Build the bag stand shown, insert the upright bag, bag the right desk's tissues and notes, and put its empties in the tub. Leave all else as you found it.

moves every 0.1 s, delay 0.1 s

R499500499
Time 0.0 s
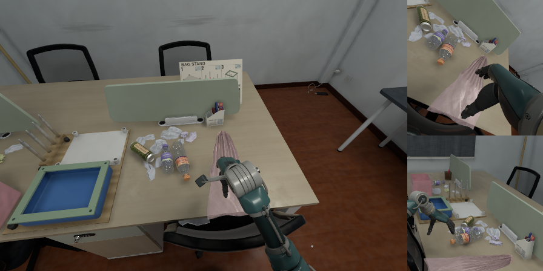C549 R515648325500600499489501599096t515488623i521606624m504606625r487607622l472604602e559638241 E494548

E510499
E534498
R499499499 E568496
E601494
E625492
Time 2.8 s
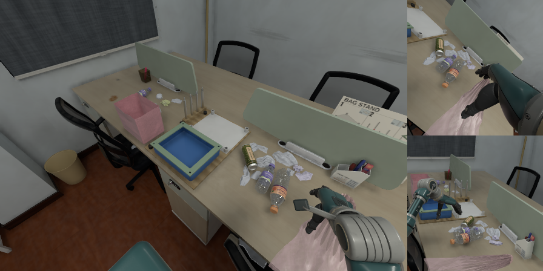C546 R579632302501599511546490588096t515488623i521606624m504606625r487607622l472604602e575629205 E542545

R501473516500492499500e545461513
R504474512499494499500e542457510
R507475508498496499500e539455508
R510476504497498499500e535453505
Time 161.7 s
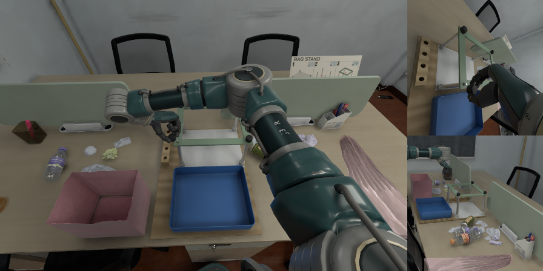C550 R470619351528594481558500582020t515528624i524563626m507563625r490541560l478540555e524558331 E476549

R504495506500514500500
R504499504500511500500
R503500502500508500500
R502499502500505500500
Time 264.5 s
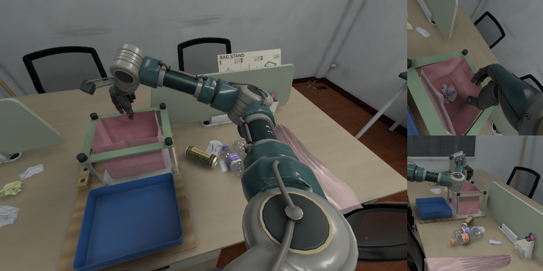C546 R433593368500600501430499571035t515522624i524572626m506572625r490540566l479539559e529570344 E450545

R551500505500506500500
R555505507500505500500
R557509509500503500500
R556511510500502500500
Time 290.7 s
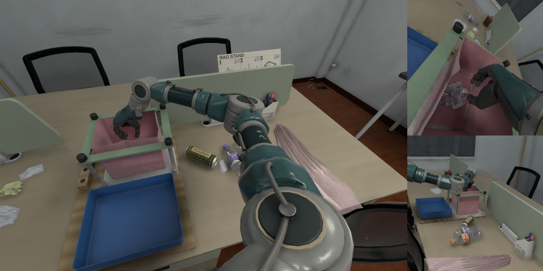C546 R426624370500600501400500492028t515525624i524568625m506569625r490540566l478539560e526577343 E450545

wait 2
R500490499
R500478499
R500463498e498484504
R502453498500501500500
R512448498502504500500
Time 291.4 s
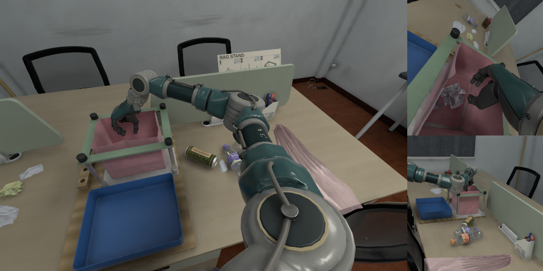C546 R426616370500600501400500492028t515525624i524568625m506569625r490540566l478539560e526573343 E450545

R523451499504506499500t500502500i500498500m500498500
R539462500506510499500t500504500i500495500m500495500
R549473501507513499500
R557486499508515499500t500503500i500495500m500495500
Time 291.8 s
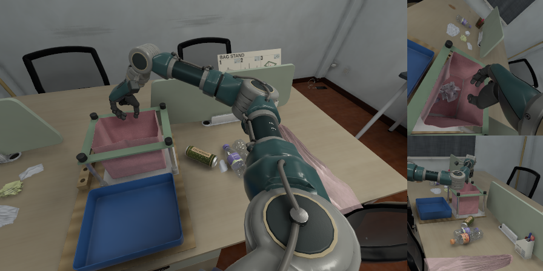C546 R435597370501600506400501500025t515527624i524566625m506567625r490540566l478539560e534566344 E450545

R558495496509515499500t500503500i500495500m500495500
R558505493508515499500t500503500i500495500m500495500
R557511490508514499500t500503500i500495500m500495500
R556516488507513499500t500503500i500495500m500495500
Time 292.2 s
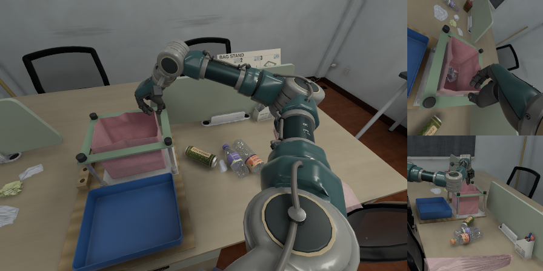C546 R458594370504598517402500522015t515531624i524560625m506561625r490540566l478539560e558561337 E450545

R555519487507512499500t500503500i500495500m500495500
R553522486507512499500t500504500i499495500m500495500
R552525485507513499500t500504500i499495500m500495500
R550529484507513499500t499504500m500496500e535481463
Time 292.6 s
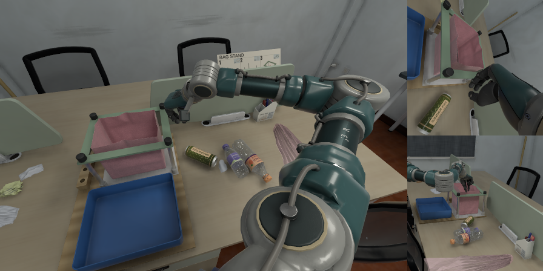C546 R480602366509596526408498539005t516534624i524554626m506555625r490540566l478539560e578554324 E450545

R548531484507513499500t499504501e530485465
R545535484508514499500t500504501
R542540483508515499500t500505500
R535545483509516499500t501504498i500498499m500498499
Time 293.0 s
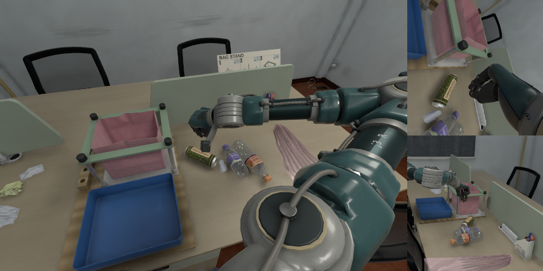C546 R500615361515593534417494555000t515539625i523551626m506551625r490540566l478539560e590548311 E450545

R529547484509516499500t501508497i499496498m500496498r500500498l500500498
R522548486509515499500t501508497r500500497l501500497
R517547488508512499500t500504499i500498499m500498499r500500497
R511541491505509499500r500500497l501501497
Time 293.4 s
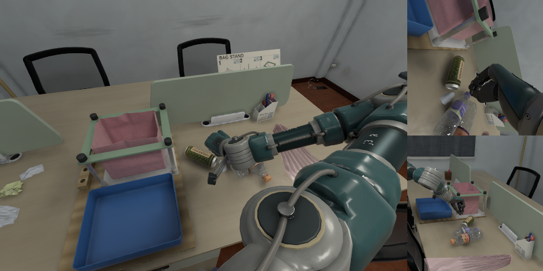C546 R514633355525588541431487571000t515541624i523550625m506550625r490540565l478539558e590550312 E450545

R507534494503506499500r500500497
R503524497r500501498
R501515498501501500500
R500507499
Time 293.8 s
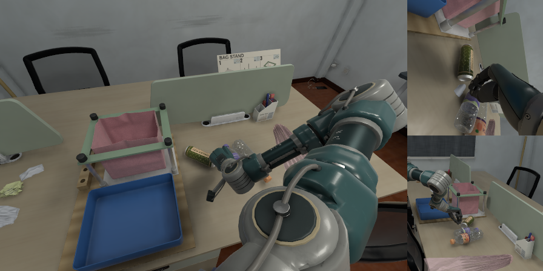C546 R518648352529585543437483576000t515541624i524550625m506550625r490541561l479540555e582556321 E450545

R500502499
hold
hold
R501505502
R503512505
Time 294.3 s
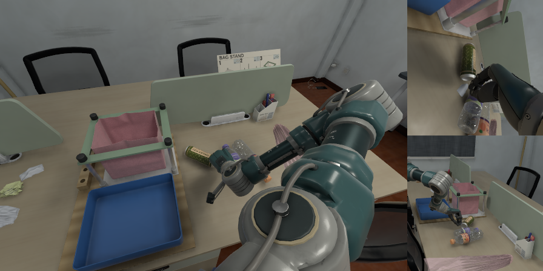C546 R518650352529585543437483576000t515541624i524550625m506550625r490541561l479540555e581557322 E450545

R505519507
R505521508
R505518507
R504514506
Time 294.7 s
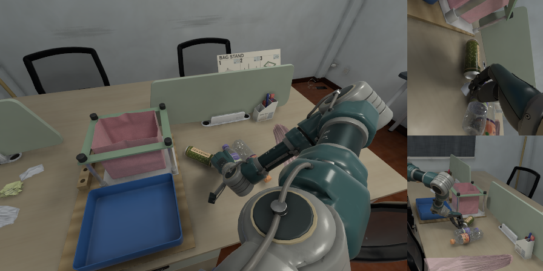C546 R520656355529585543437483576000t515541624i524550625m506550625r490541561l479540555e578559324 E450545

R504511505
R503509503t501507498i499495499m499496499
R500505496t501513495i498492498m499493497r500500499l500500499
R499505489t502517493i497492497m499491496r500501497l500501498
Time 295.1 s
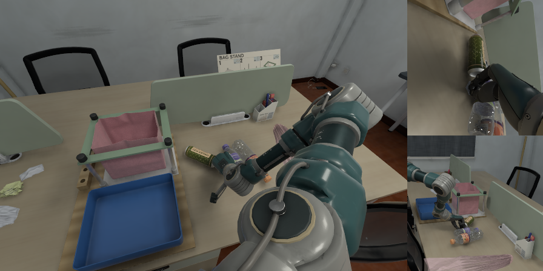C546 R521661358529585544437482576000t515541624i524548625m506550625r490541561l479540555e577560326 E450545

R497505483t502517493
R496505480r500501497l500501498
R495504479l500501498
R495504479r500501498
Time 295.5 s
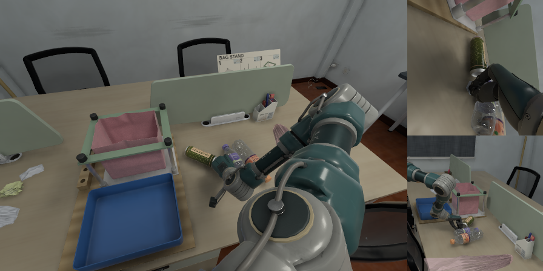C546 R520661353529585544437482576000t515542624i522549625m506548625r490542558l479541553e575562327 E450545

R496504480
R496504481l500500499
R496504481
R496503483
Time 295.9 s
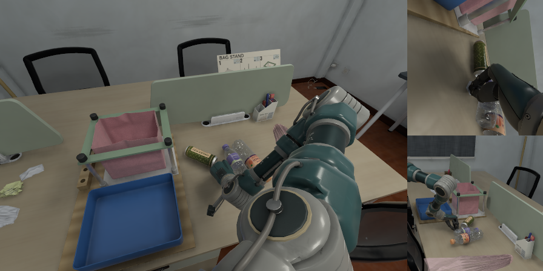C546 R518661347529585544437482576000t515542624i522549625m506548625r490543557l478542551e573564329 E450545

R497496488
R499489494m499493496
R500483498498501501500t502509497i500497499m500499498r500499502l500499501
R499483499496502503500t501495499i501509501m500510500r500497504l501498506
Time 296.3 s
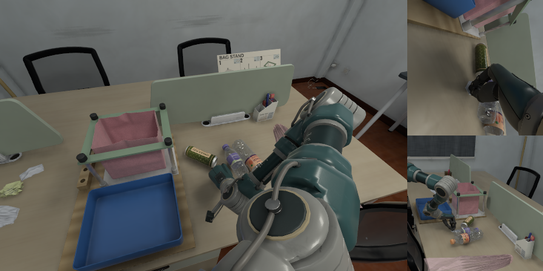C546 R517659342529585543437483576000t515542624i523548625m506548625r490543556l478542551e573564328 E450545

R498487500494503506500t500486500i502517501m501514501r500498508l501498505
R498490501492504508500t500485501i501514501m500515501
R498491502490505510500i500511499m500511500l500500502e520486483
R498490502489506510500r500500502e522486480
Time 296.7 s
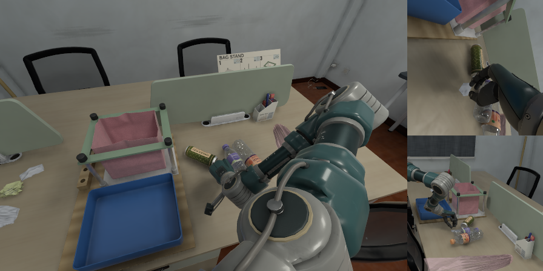C546 R516654342524590535442485580015t515532624i525562626m506561625r490540563l479539556e579558324 E450545

R498490502488506511500m500502500r500500502l500500502
R498490501488506512500i500501500l500500502
R498491501489506511500
R498491501490505510500l500500501
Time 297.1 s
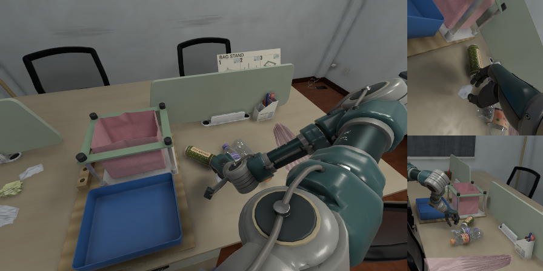C546 R515650343512598518451490586024t515527625i524566625m506567625r490540566l478539558e586553316 E450545

R498493501492504508500
R499495501494503506500
R499497501495502504500l501500501
R499497501497502503500
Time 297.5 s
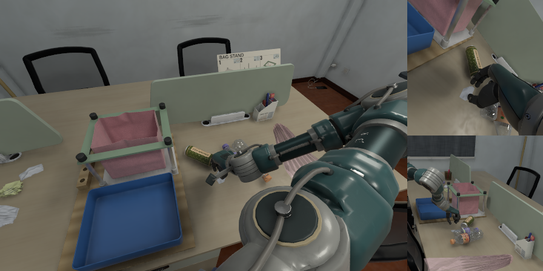C546 R514647343501600506457495590024t515527625i524566625m506566625r490540566l478539559e590549312 E450545

hold
hold
hold
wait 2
R500500499500503500500t500497500i500503500m500503500
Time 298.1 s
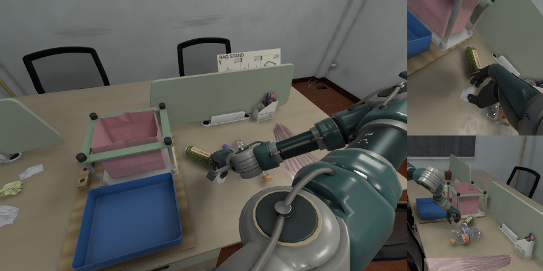C546 R514647343499600503459496591024t515527625i524566625m506566625r490540566l479539560e590549311 E450545

R500500500500507500500
R501500501500512500500
R501500502500515500500
R502501502500518500500
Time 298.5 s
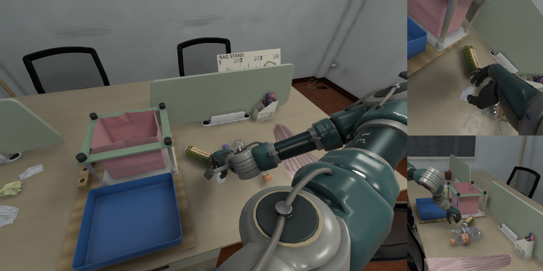C546 R514647344499600503470496595030t515524625i524569625m506569625r490540566l479539560e589551313 E450545

R501501502500520499500
R501500503500520499500
R501500503500520500500
R502500502500519500500
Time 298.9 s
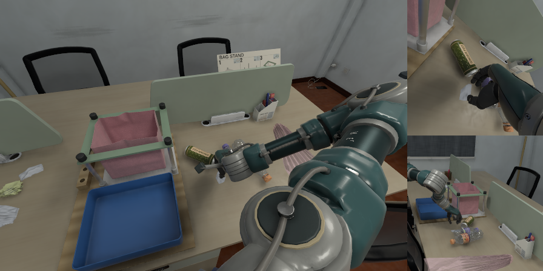C546 R515647345500600503493497600030t515524625i524569625m506569625r490540566l479539560e586553317 E450545

R502500502500518500500
R501500502500515499500
R501500501500512499500
R500500500500508500500
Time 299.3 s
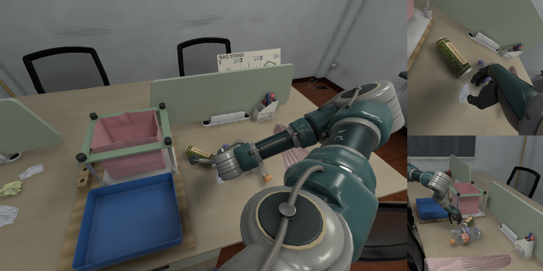C546 R516647346501600503518497598030t515524625i524569625m506569625r490540566l479539560e582556321 E450545

R500500500500505500500
hold
hold
hold
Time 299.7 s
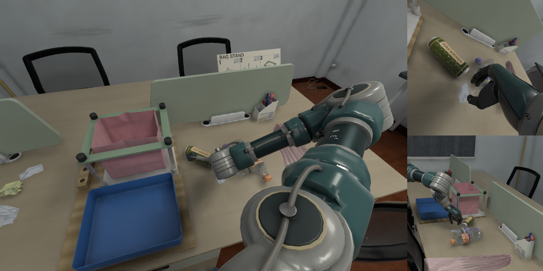C546 R516647347501600503526497597030t515524625i524569625m506569625r490540566l479539560e580557323 E450545

R500506499
R500514499
R501522499
R501524500500501500500
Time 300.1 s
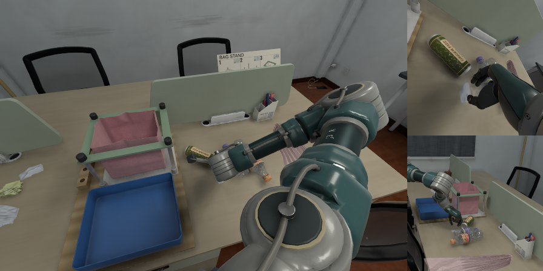C546 R516651347501600503526497597030t515524625i524569625m506569625r490540566l479539560e579558324 E450545

R501521500
R500516499
R500513499
R500511499
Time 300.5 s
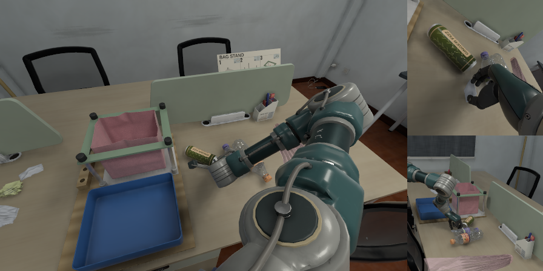C546 R517659347501600503526497596030t515524625i524569625m506569625r490540566l479539560e575561327 E450545

R500506499
R501504499t501504500i500498500m500497500
Rt501505500i500496500m500495500
R501504500501500500500i500496500
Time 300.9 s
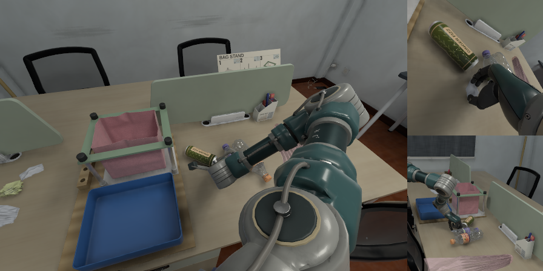C546 R516661347501600503526497596028t514525624i524568625m506568625r490540566l479539560e573562329 E450545

Rt501505500i500496500m500495500
Rt501505500i500496500m500495500
Rt501506500i500496500m500495500
Rt501506500i500496500m500495500
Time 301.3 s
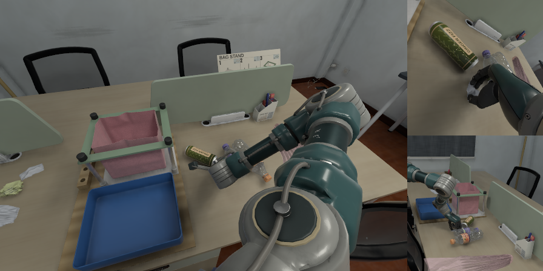C546 R516661347500600503526497596021t514526625i524563625m506562625r490540566l479539560e574562329 E450545

Rt501507499i500495500m500495500
Rt501508499i500495500m500495500
Rt501509499i500495500m500495500
Ri500495500m500495500
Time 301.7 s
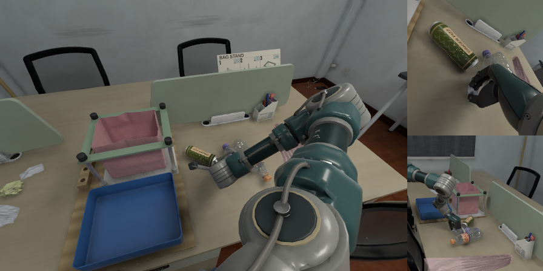C546 R516661347500600503526497596013t514528625i524557625m506555625r490540566l479539560e574562329 E450545

R501504501t501508499i500495500m500495500
Rt501508499i500495500m500495500
Rt500508500i500495500m500495500
Rt500507500i499495499
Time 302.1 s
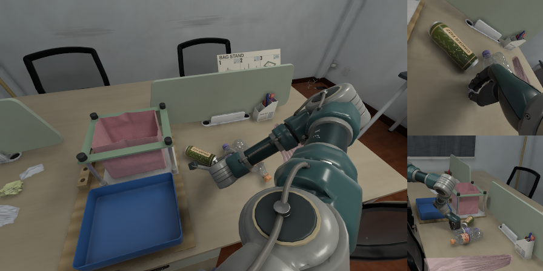C546 R516661347500600503526497596004t515532625i524552626m506549626r490540566l479539560e574562329 E450545

Rt500508500i499495499
Rt501510499
Rt501511499
Rt501512498
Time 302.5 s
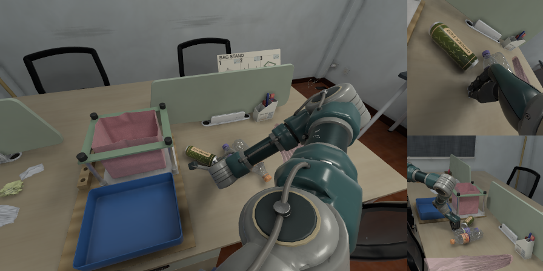C546 R516660347500600503526497596000t514535626i523546624m506548626r490540566l479539560e574562329 E450545

Rt501514496i499497499m500496498r500500499l500500499
Rt502521493i498494498m499492496r500500497l500500497
Rt503526490i497492496m499490494
R501504501r500500497l501500497
R501496501r500500497l501500498
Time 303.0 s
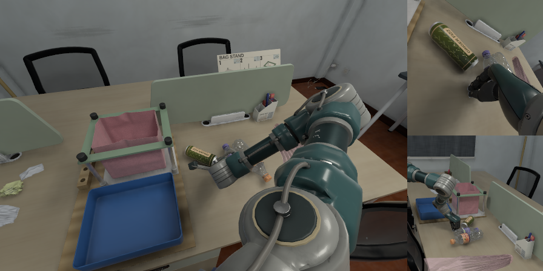C546 R516660347500600503526497596000t514536626i524547624m507548626r490540564l479539557e574562329 E450545

R501486501t502525491l501500498
R499470500r500500497l500500498
R497457498l500500498
R495449499r499500497l500500498
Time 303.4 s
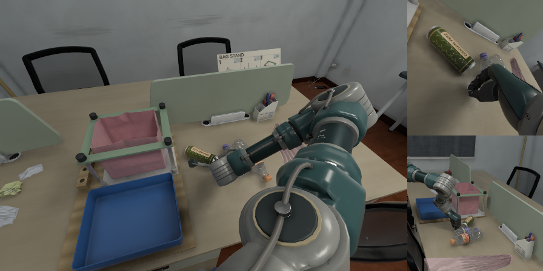C546 R516655347501600503527497596000t515537626i524547625m508549626r491540561l479540555e577559325 E450545

R493446500l500501498
R491445501r500501498e517496484
R489445502r500501498l500501499e512501488
R488446502l500501499
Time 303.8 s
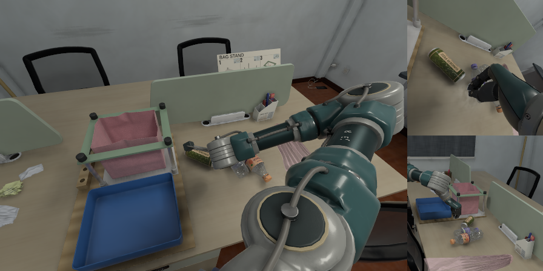C546 R514634348501600504527496596000t515537626i524547625m508549626r490540558l479540552e584555319 E450545

R487447502r500501499l500501499
R488450502
R489454502r500502499
R491462501
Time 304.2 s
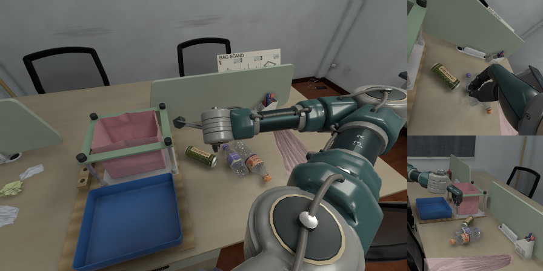C546 R509613349501600503526497596000t515537626i524547625m508549626r490541557l478541551e585556318 E450545

R492470501
R494480500
R496487500
R499494499
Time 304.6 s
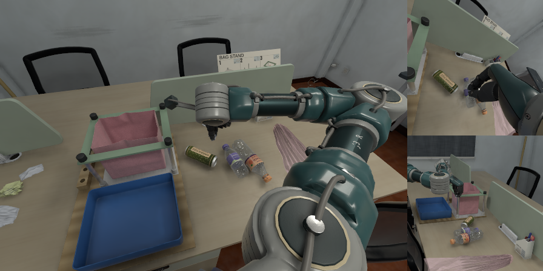C546 R506600349501600503526497596000t515537626i524547625m508549626r490543556l478542551e582556321 E450545

hold
hold
hold
R491499501
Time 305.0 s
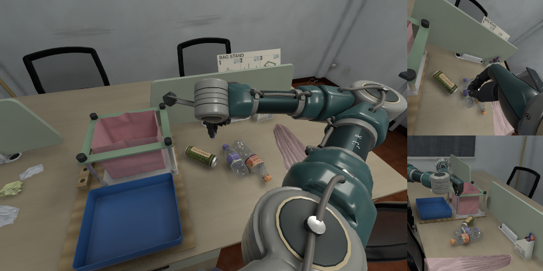C546 R506598350501600503526497596000t515537626i524547625m508549626r490543556l478542551e581556322 E450545

R480498504
R466498507
R456497510
R449497512
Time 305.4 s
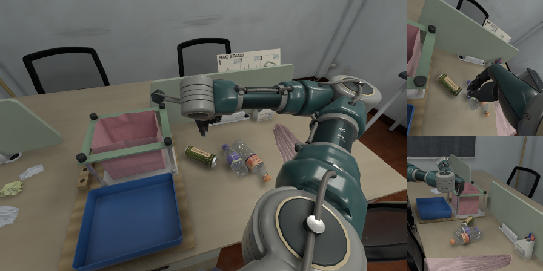C546 R496598352501600503526497596000t515537626i524547625m508549626r490543556l478542551e574556328 E450545

R445496512
R445497512500497500500
R446496512501494500500
R451497511501490500500
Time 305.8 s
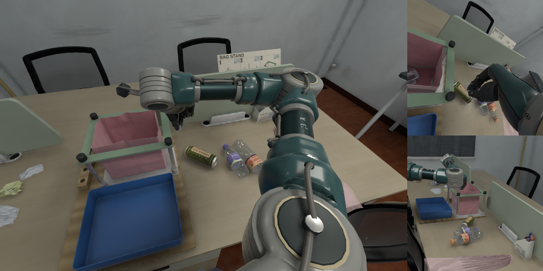C546 R475597357501600503524497597000t515537626i524547625m508549626r490543556l478542551e553557340 E450545

R457498509500486500500
R465499507500483500500
R472499506500481501500
R476499505500480501500
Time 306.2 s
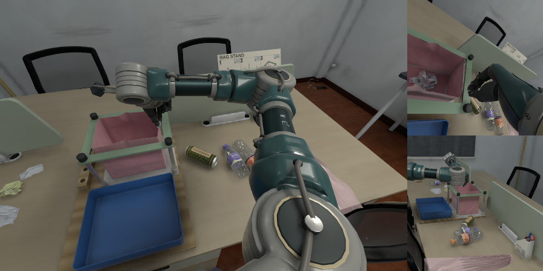C546 R458596361502600502505498600000t515537626i524547625m508549626r490543556l478542551e539558344 E450545

R477499505500480501500
R477500505500480500500
R476500505500480500500
R476500505500480500500
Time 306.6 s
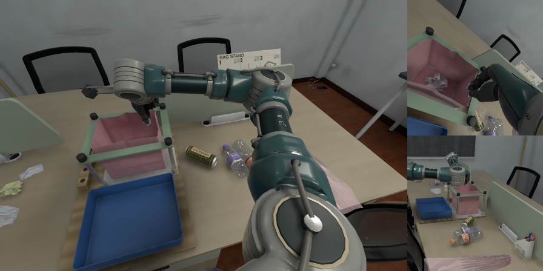C546 R448596364501600502477499597000t515537626i524547625m508549626r490543556l478542551e537558344 E450545

R477500505500480501500
R477500504500480501500
R477500504500480500500
R476501505500481500500
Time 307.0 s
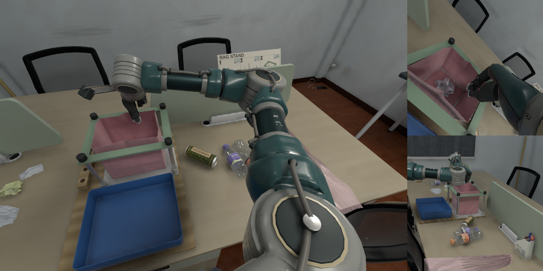C546 R438597367500600501450499587000t515537626i524547625m508549626r490543556l478542551e534559344 E450545

R477504505500482500500
R479511504500483500500
R483520503500485500500e494492501
R487532502500489501500
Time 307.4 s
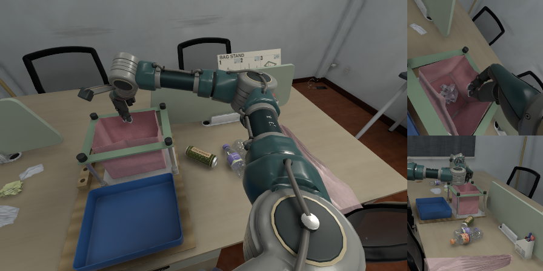C546 R429600369501600501430500572000t515537626i524547624m508549626r490543556l478542551e530560345 E450545

R492538501500493501500
R496543499500496500500
R499538500
R500530499
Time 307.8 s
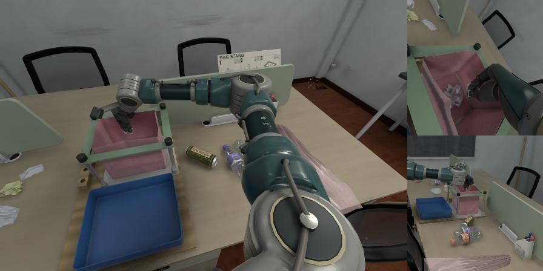C546 R426616370501600500424500565000t515537626i524547625m508549626r490543556l478542551e528562345 E450545

R500522498500500501500t502524491i497492497m497490495r499500500
R500511498t501516494i499498499m498497497r499499502l500499501
Rt501501497i501511501m500510499r500499504l501498505
Rt501490498i501518501m500518500r500498508
